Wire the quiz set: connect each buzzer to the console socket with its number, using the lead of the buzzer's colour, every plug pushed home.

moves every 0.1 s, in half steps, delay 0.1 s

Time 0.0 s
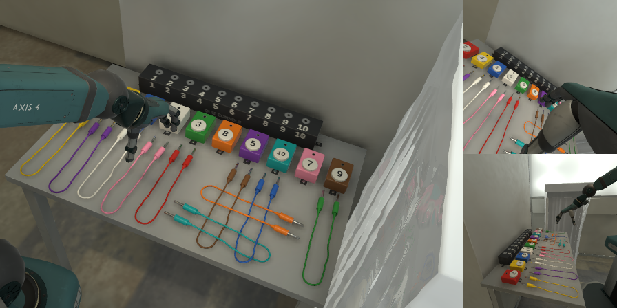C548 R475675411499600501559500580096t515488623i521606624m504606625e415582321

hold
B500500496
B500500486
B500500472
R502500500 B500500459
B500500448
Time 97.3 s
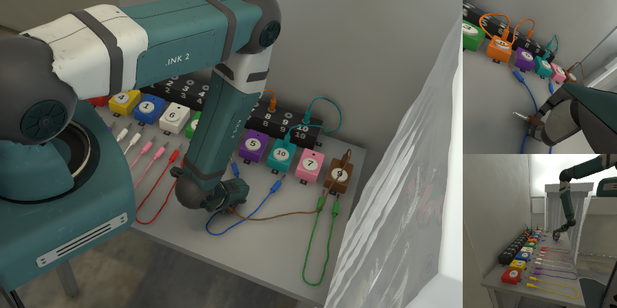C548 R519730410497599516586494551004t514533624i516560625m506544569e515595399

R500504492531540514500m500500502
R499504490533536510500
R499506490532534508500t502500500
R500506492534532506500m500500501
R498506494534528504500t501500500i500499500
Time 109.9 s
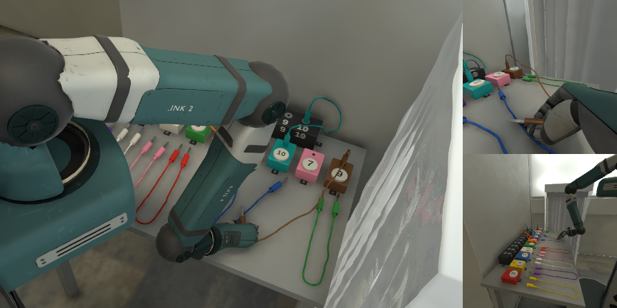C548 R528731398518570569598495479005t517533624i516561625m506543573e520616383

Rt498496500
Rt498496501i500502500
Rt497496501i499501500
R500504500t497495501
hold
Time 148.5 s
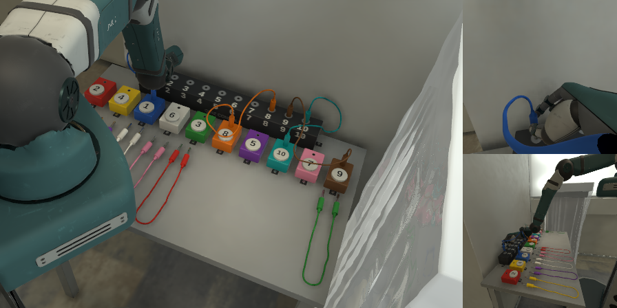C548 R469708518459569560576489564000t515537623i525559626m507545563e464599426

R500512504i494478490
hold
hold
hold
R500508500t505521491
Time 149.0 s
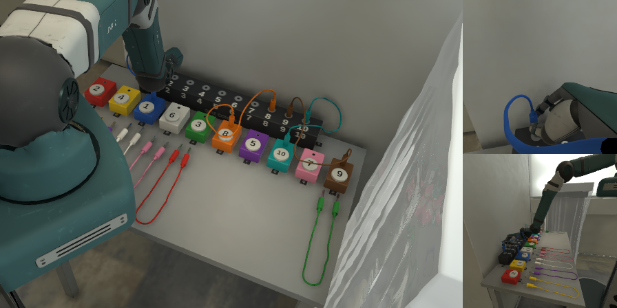C548 R469709518459568561576489564000t515537623i521560626m507545563e464601426

R500512500
hold
R500512500
hold
R500512500
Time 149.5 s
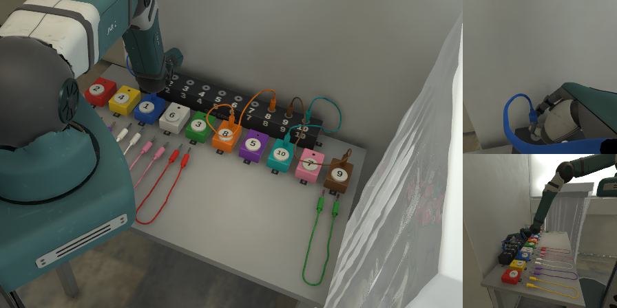C548 R469710518459568561576488564000t516538623i521561626m507545563e464602426

hold
hold
R500506500t502511496i498486495
R500502500t499500500i500499500
Rt500498500i501502500
R500502500t500496500i501504500
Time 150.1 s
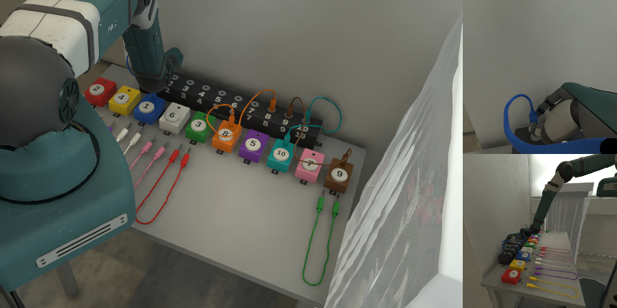C548 R469709518459568561576488564002t516536623i520561626m507545563e464601426

R500498502494502504500t500494500i499506499m500499503
R502494502490504508500t500492501i497505499m500499506
R502490502489506511500i496503500
R502490502488504509500i497500500m500500506
R500496500492502504500t499499501i497499500m500500506
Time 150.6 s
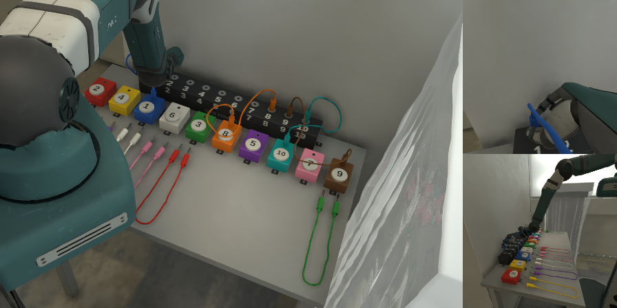C548 R469709518457570558578496562013t516528624i518568625m507544568e464598426

R500498500
hold
hold
R498502498
R496502496
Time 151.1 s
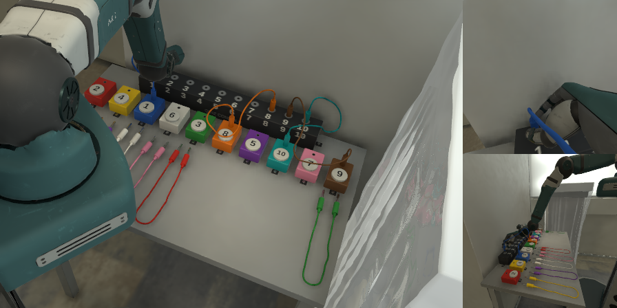C548 R469708518456571556579500562014t515527625i515567625m507544573e464597427

hold
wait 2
Rt500506500i500495500m500500501
hold
Rt500506500i500495500
Rt500506500i500495500
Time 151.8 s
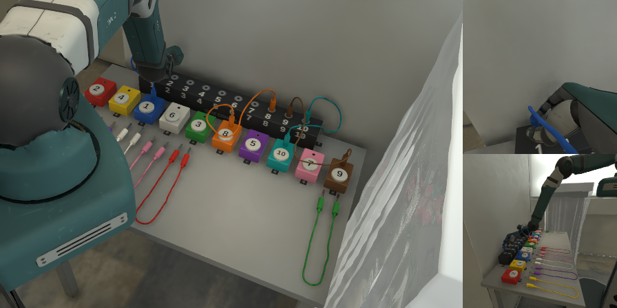C548 R468708518456571556578500562008t515531625i515564626m507544574e464597427

Rt500505500i500495500
Rt500502499i500498499
Rt501510496i502490496m500500498
Rt502519493i504481493m500500497
Rt502525490i504476490
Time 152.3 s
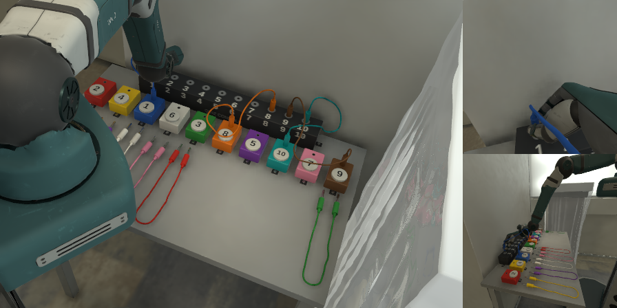C548 R468708518456571555578500562003t515534625i516560625m507544574e464597427

Rm500500497
Rt502524490m500500497
Ri498477489m500500497
Rt503523491m500500497
hold
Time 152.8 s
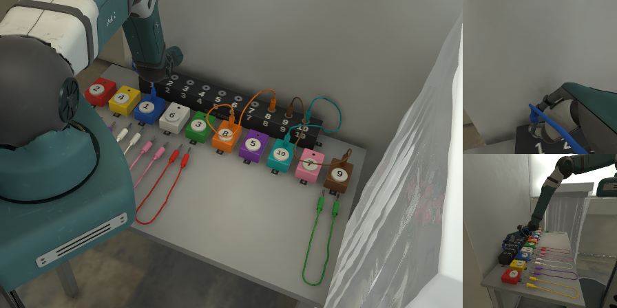C548 R468709518456571555578500562000t515537624i522559626m507544569e464597427

Rt506522491m500500497
Rt505521491i501478490m500500497
R502502502498504504500t505514495i500485494m500500497
R504504504495506510500t504510497i498489496m500500497
R502502504494506508500
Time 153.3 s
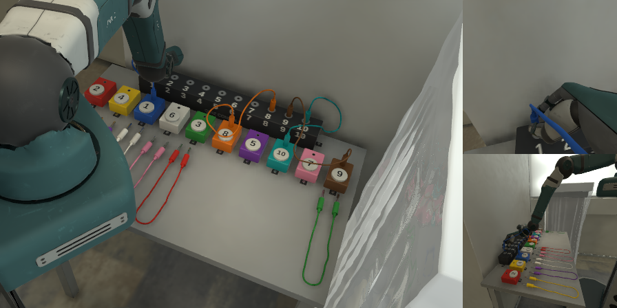C548 R468709518456570555579502561001t516536624i520559626m507544565e464597427

Ri500489496m500501498
Rt503512496
Rt504513496
Rt503516495i502487496
Rt504518493i503484494
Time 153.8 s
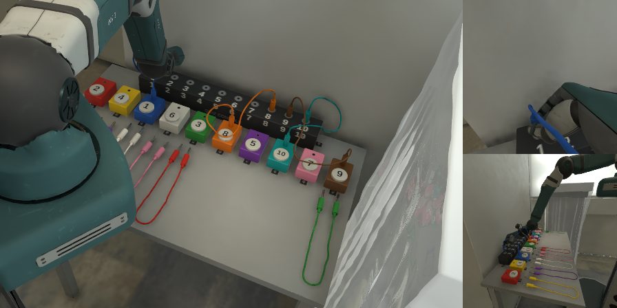C548 R469709519454570555580506559003t516535624i516560625m507545562e464597427

Rt503520492i503481493
Rt504522491i504479491
Rt504523491i504477491
Rt504524490i504477490
Ri502476489
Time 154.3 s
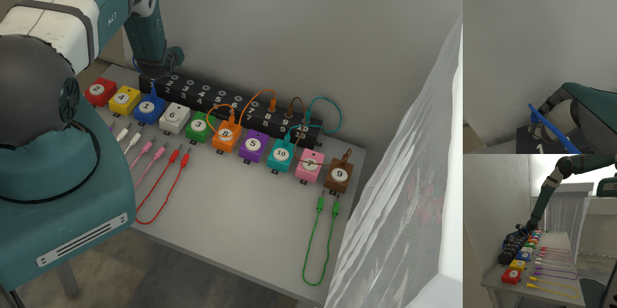C548 R469709519454570555580506559002t516536624i518560625m507545562e464597427

hold
hold
Ri504477490
R498502498
R498504498
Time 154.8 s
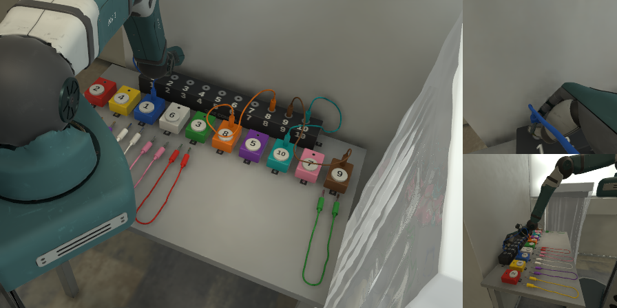C548 R469709519454570555580506559002t516536624i516559625m507545562e464597427

R498508498
R498512500
R498514500
hold
hold
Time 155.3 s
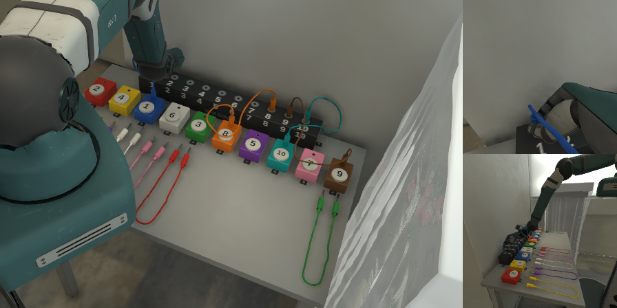C548 R468710519454570555580506559002t516536624i516559625m507545562e464599426

hold
Rt503516494i503485494
Rt501504499i501496499
Rt500498500i500501500
Rt500496500i499503500
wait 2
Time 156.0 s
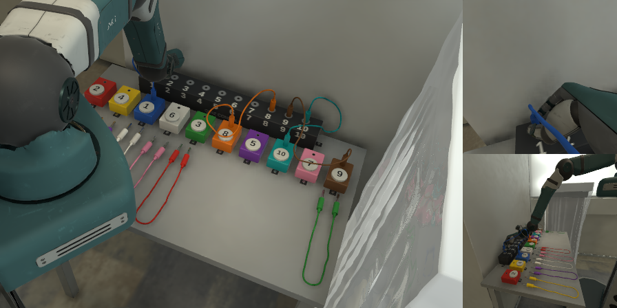C548 R468711518454570555580506559005t516533624i516562625m507545562e464599426

R500494500
R502484498502498498500
R502474498504496494500
R502468500506496494500
R502472500504496494500t500499500i500499500m500500502
